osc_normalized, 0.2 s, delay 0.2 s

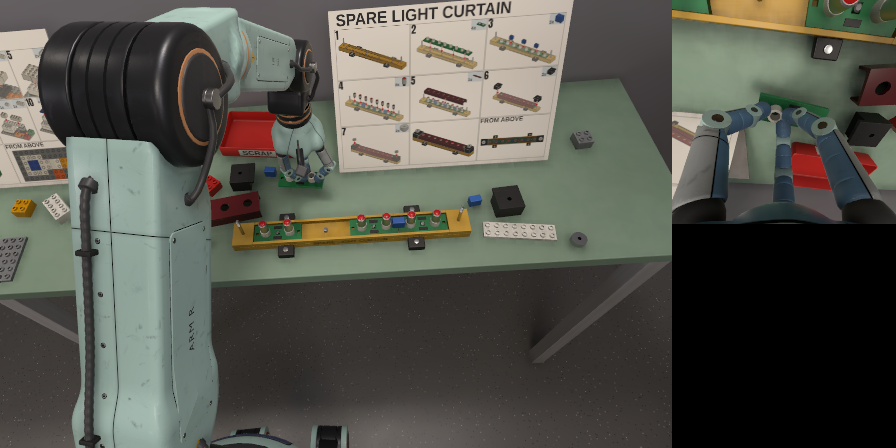R 508 -105 52, 0 0 -100, 41 91 0, 9, tips 0 -26 146, 6 2 147, -6 2 147. Base. Camera -29 -196 722, 53 5 -85, -3 -100 -7

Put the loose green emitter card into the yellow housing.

[-0.078, -0.035, 0.145, -0.005, -0.033, 0.027, 0.91, 0.000, 0.000, 0.000, 0.000, 0.000, 0.000, 0.000, 0.000, 0.000, 0.000, 0.000, 0.000]
